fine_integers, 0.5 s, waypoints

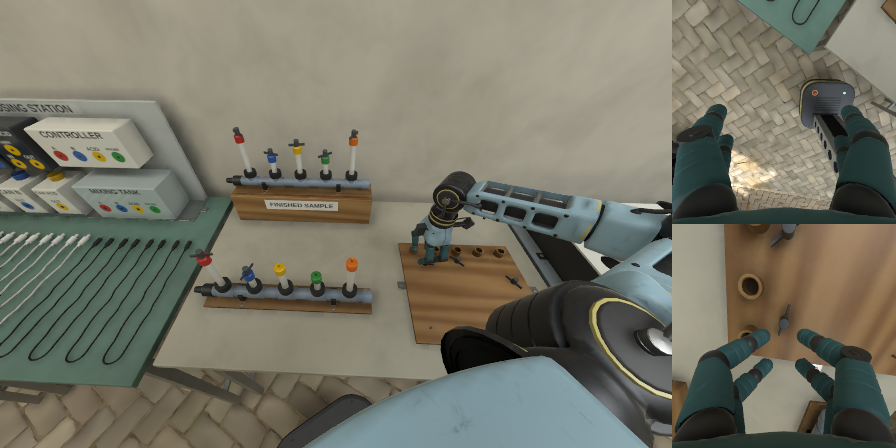R 328 -441 865, 0 0 -100, -93 36 0, 26, tips 19 -21 131, 19 21 131, -19 20 131, -19 -21 131. L 328 376 1068, 0 0 -100, 0 -100 0, 112, tips 19 66 131, 19 -66 131, -19 -66 131, -19 66 131. Base. Head -29 47. Camera 121 -39 1390, 60 -34 -73, -49 -87 0
32804,-44075,86541,-17727,25930,3,2615,1871,-2143,13064,1857,2092,13065,-1857,2043,13088,-1857,-2061,13121,32763,37553,106828,-31407,-6,16,11170,1857,6610,13104,1857,-6606,13105,-1857,-6606,13105,-1857,6614,13101,0,0,0,-5125,8179

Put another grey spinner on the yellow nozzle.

32727,-44052,82654,-17733,25923,-2,2626,1871,-2148,13061,1857,2101,13059,-1857,2077,13097,-1857,-2000,13107,32794,37537,106820,-31411,-5,20,11170,1857,6610,13104,1857,-6606,13105,-1857,-6606,13105,-1857,6614,13101,-2,22,-1,-5112,8179
